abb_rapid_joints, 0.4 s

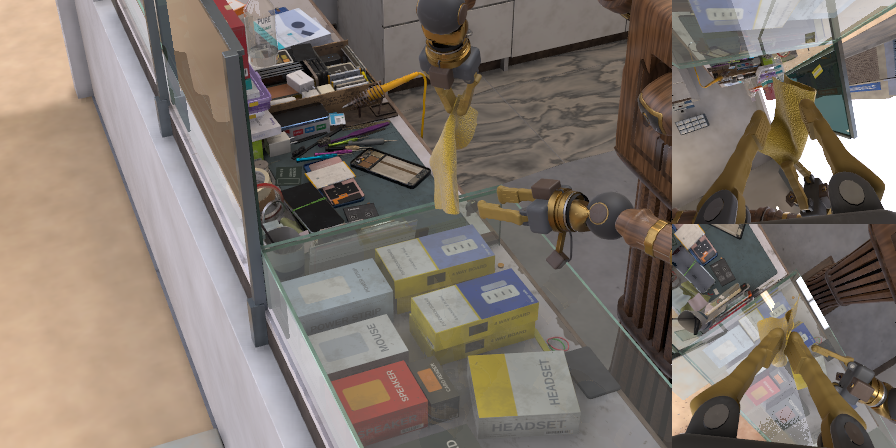R joints 126 -1 55 54 -42 -106 0, 502 -70 407, -24 -21 -95, -67 74 0, 2. L joints 75 53 92 122 -137 -16 33, 479 40 276, 47 -83 -30, 87 49 3, 38. Torso joints 440. Camera 1174 1350 1365, -24 -76 -61, -94 34 -5
T_ROB_R: MoveAbsJ [125.6,-0.6,55.4,53.6,-42.3,-105.9,0.0], vmax, fine, tool0;
T_ROB_R: g_MoveTo 2.4;
T_ROB_L: MoveAbsJ [75.1,53.3,91.6,122.3,-137.3,-16.0,33.0], vmax, fine, tool0;
T_ROB_L: g_MoveTo 38.5;
Set_torso [439.9];

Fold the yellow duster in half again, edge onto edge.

T_ROB_R: MoveAbsJ [125.6,-0.6,55.4,53.5,-42.3,-105.9,0.0], vmax, fine, tool0;
T_ROB_R: g_MoveTo 0.0;
T_ROB_L: MoveAbsJ [112.5,42.3,45.4,107.9,-126.7,20.6,31.9], vmax, fine, tool0;
